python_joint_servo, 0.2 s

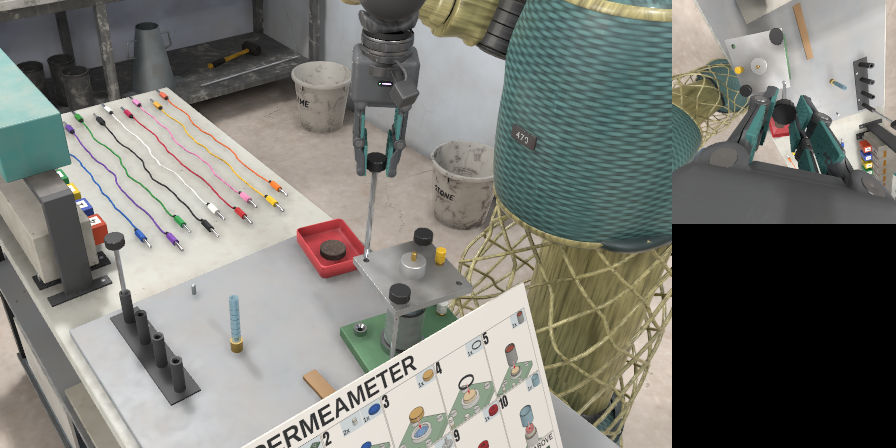R joints 110 20 95 106 -69 -96 -152, 591 109 370, 1 0 -100, 87 -50 1, 27. Torso joints 619. Base. Camera 1047 772 840, -41 -69 -59, -87 49 4
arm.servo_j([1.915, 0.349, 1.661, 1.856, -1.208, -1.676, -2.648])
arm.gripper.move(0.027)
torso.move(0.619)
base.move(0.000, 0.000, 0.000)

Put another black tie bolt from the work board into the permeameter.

arm.servo_j([1.912, 0.349, 1.656, 1.860, -1.213, -1.670, -2.646])
arm.gripper.move(0.021)
